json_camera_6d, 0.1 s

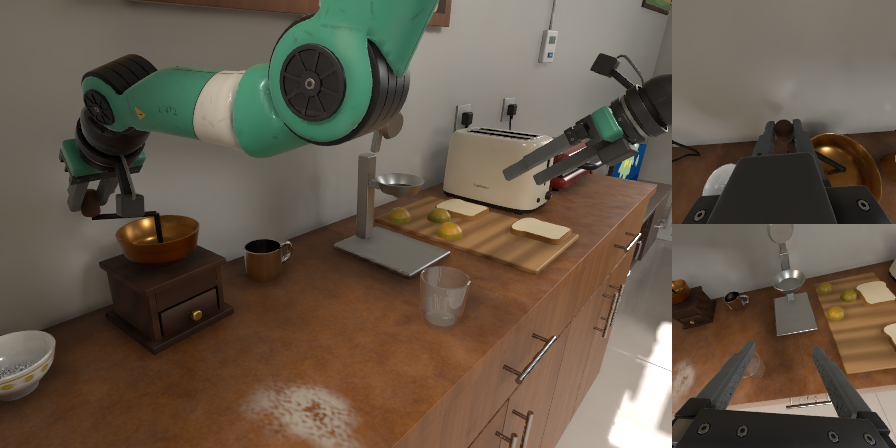R 290 -74 662, -58 40 71, 77 1 63, 80. L -345 -34 611, -57 39 73, 69 -26 68, 24. Base. Camera 398, 1 -93 -37
{"right": {"position": [0.290, -0.074, 0.662], "rotation": [-0.244, -0.915, 0.320, 0.775, 0.014, 0.632], "gripper": 0.080}, "left": {"position": [-0.345, -0.034, 0.611], "rotation": [-0.455, -0.882, 0.120, 0.687, -0.262, 0.677], "gripper": 0.024}, "base": [0.000, 0.000, 0.000]}

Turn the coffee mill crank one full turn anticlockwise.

{"right": {"position": [0.289, -0.074, 0.662], "rotation": [-0.244, -0.916, 0.319, 0.775, 0.014, 0.632], "gripper": 0.080}, "left": {"position": [-0.324, -0.019, 0.576], "rotation": [-0.454, -0.883, 0.122, 0.688, -0.260, 0.677], "gripper": 0.022}, "base": [0.000, 0.000, 0.000]}
